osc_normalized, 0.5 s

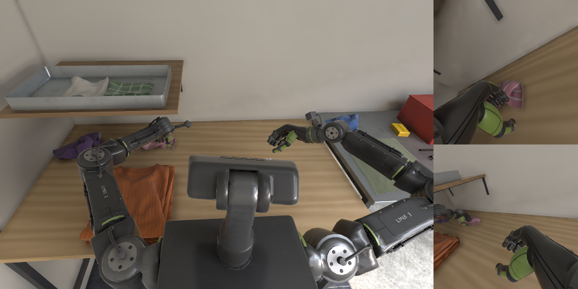R 467 -211 215, -7 70 -71, 100 8 -1, 37, tips 15 21 125, 21 72 125, 4 73 125, -12 74 122, -28 75 110. L 679 227 61, 9 3 -100, -94 -32 -10, 39, tips 15 -21 124, 21 -75 125, 4 -75 125, -13 -74 122, -28 -76 109. Base. Camera -182 51 777, 76 -6 -65, -6 -100 1

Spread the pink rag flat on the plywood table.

[0.000, 0.000, 0.000, 0.000, 0.000, 0.000, 0.24, 0.000, 0.000, 0.000, 0.000, 0.000, 0.000, 0.000, 0.000, 0.000, 0.000, 0.000, 0.000, 0.000, 0.000, 0.000, 0.127, -0.026, -0.037, 0.012, -0.024, -0.120, 0.54, 0.003, -0.040, -0.001, 0.000, 0.033, 0.000, 0.000, 0.037, 0.000, 0.000, 0.046, 0.000, 0.000, 0.046, 0.000, 0.000, 0.000, 0.000]
